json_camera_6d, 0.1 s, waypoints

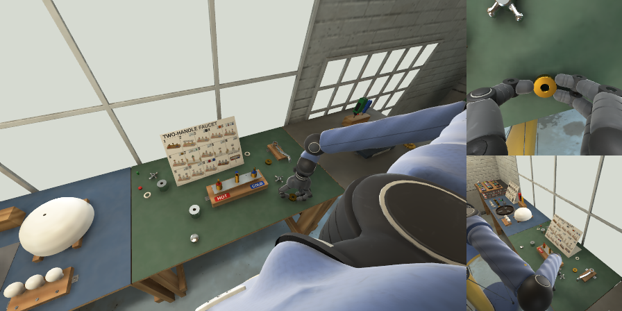R 314 222 949, 0 70 71, 100 3 -3, 34, tips 0 -29 159, 15 27 160, -15 28 160. Base. Camera 840, 0 -70 -71
{"arm": {"position": [0.314, 0.222, 0.949], "rotation": [0.043, -0.711, 0.702, 0.999, 0.033, -0.028], "gripper": 0.034, "thumb": [0.000, -0.029, 0.159], "index": [0.015, 0.027, 0.160], "middle": [-0.015, 0.028, 0.160]}, "base": [0.000, 0.000, 0.000]}

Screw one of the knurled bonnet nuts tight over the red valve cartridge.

{"arm": {"position": [0.315, 0.221, 0.948], "rotation": [0.043, -0.714, 0.699, 0.999, 0.033, -0.027], "gripper": 0.034, "thumb": [0.000, -0.030, 0.158], "index": [0.015, 0.026, 0.159], "middle": [-0.015, 0.027, 0.160]}, "base": [0.000, 0.000, 0.001]}
